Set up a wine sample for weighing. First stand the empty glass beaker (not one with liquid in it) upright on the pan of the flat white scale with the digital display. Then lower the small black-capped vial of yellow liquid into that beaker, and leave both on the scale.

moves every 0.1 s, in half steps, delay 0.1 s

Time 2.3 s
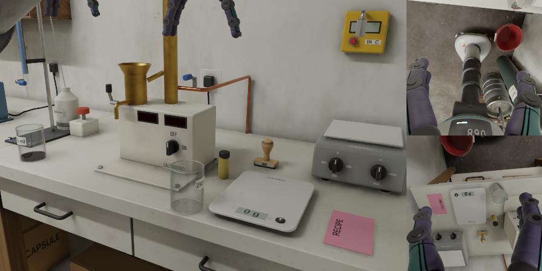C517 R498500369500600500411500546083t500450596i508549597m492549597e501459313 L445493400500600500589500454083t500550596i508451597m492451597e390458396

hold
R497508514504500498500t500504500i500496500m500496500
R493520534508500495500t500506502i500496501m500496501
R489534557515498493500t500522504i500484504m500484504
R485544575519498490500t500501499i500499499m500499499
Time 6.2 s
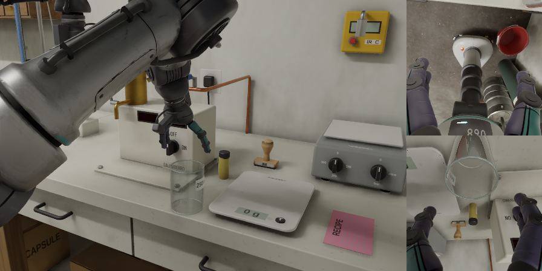C517 R491557407516593534409500542077t500456596i508544597m492544597e494495342 L445524400500600500589500454083t500550596i508451597m492451597e390489396

R504554500t500510501i500494501m500494501
R500552500t500501500i500499500m500499500
R500546500t500503501i500498501m500498501
R500538498t500512501i500490501m500490501
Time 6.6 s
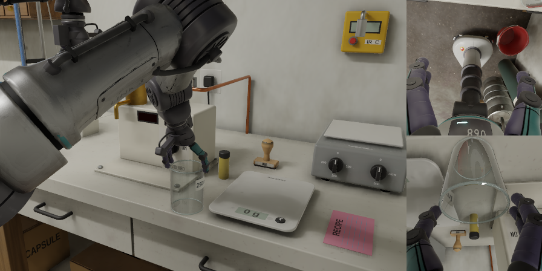C517 R491567407516593534410500543071t500460597i508542598m492542598e494499345 L445524400500600500589500454083t500550596i508451597m492451597e390489396

R500520498t500500501i500499500m500499500
Rt500508501i500493501m500493501
Rt500492498i500504498m500505498
R500500500t500494498
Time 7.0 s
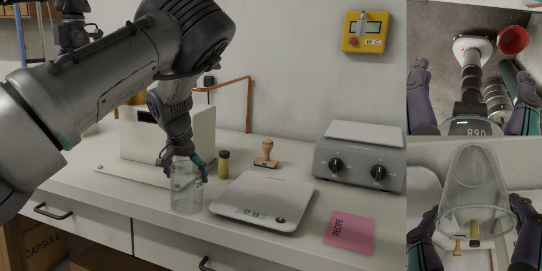C517 R491569407516593534409500543066t500462597i508539598m492539598e494500346 L445524400500600500589500454083t500550596i508451597m492451597e390489396

Rt500498499i500502499m500502499
Rt500512500i500492501m500492501
Rt500522499i500484501m500484501
Rt500502500i500498500m500498500
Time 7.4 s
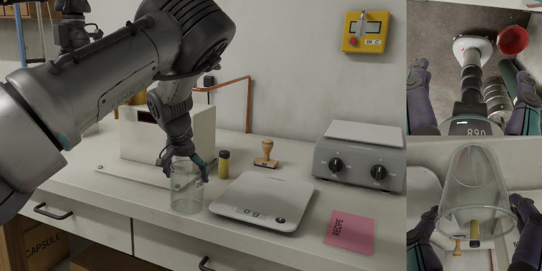C517 R491569407516593534409500543062t500464596i508538597m492538597e494500346 L445524400500600500589500454083t500550596i508451597m492451597e390489396

Rt500501500i500498500m500499500
Rt500510500i500492500m500492500
Rt500519498i500485500m500485500
Rt500521498i500484500m500484500
Rt500521497i500483499m500483499
Ri500482499
hold
Ri500483500
hold
R500496500
R500474500
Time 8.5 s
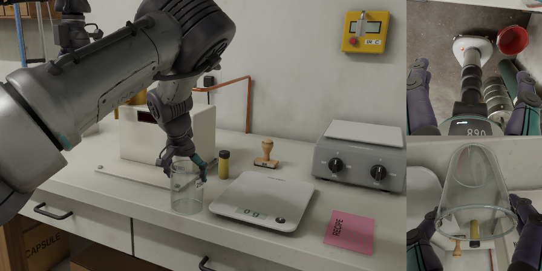C517 R492569407516593534409500542060t500466596i508537597m492536597e494500346 L445524400500600500589500454083t500550596i508451597m492451597e390489396

R504450500
R530446503500504500500
R562454505500508500500e520506482
R585472510500510500500e523524488
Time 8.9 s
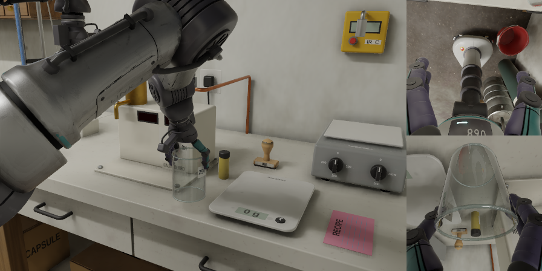C517 R496560408517593534410500544060t500466596i508537597m492536597e496498342 L445524400500600500589500454083t500550596i508451597m492451597e390489396

R599490511500512500500
R603498513500514500500
R601500513500514500500
R591506512500512498500
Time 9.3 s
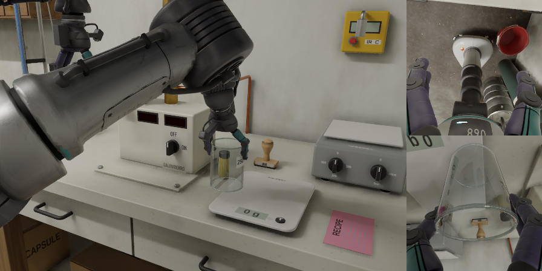C517 R520558411519593531415500553060t500466596i508537597m492536597e499506344 L445524400500600500589500454083t500550596i508451597m492451597e390489396

R578514509500510498500
R546524504
R516528501
R504522500
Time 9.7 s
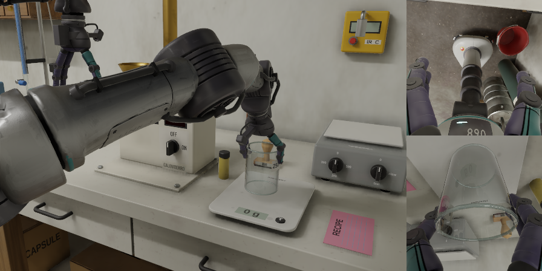C517 R530562412521593530418500557060t500466596i508537597m492536597e497515349 L445524400500600500589500454083t500550596i508451597m492451597e390489396

R500514500
hold
hold
hold
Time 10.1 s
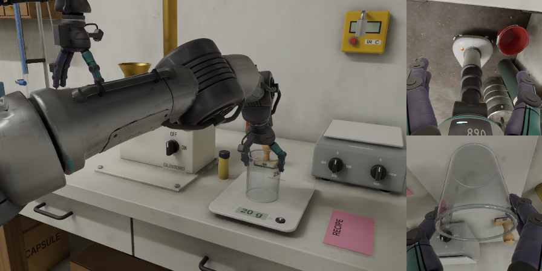C517 R530565412522593530418500557060t500466596i508537597m492536597e497516349 L445524400500600500589500454083t500550596i508451597m492451597e390489396

R500500500t500511500i500491501m500492501
R500498500t500499500i500500501m500500501
Ri500501500m500501500
Rt500499500
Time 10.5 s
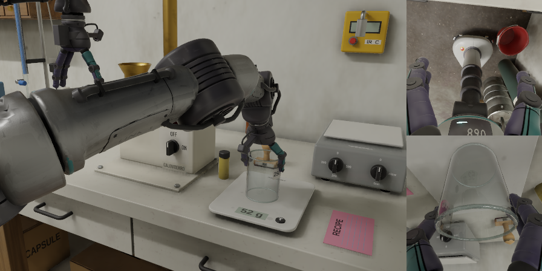C517 R530565412522593530418500557062t500465596i508538597m492538597e497516349 L445524400500600500589500454083t500550596i508451597m492451597e390489396

Ri500501500m500501500
Rt500499500m500501500
Rt500498500i500502500m500502500
hold
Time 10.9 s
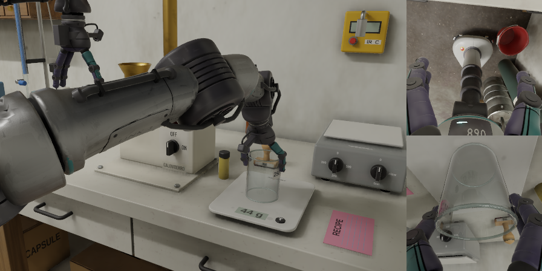C517 R530564412522593530418500557065t500463596i508540597m492539597e497516349 L445524400500600500589500454083t500550596i508451597m492451597e390489396

Rt500497500m500501500
Ri500499500
Rt500498500i500499500
hold
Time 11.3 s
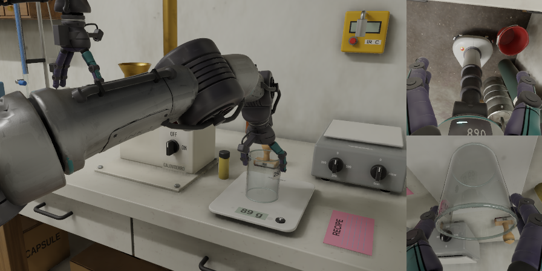C517 R530564412522593530418500557068t500460596i508540597m492540597e497516349 L445524400500600500589500454083t500550596i508451597m492451597e390489396

hold
R500478498t500496500i500504500m500503500
R498456500502500500500t500495500i500505500m500504500
R491442509506500497500
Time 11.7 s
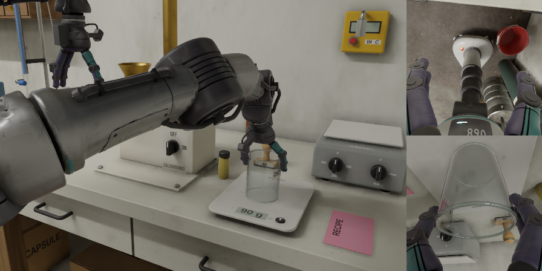C517 R531561412522593531418500557072t500458596i508541597m492541597e497513349 L445524400500600500589500454083t500550596i508451597m492451597e390489396

R482440524515496493500
R468460547527492484500
R454486564538490477500e494480497
R445500573542488474500
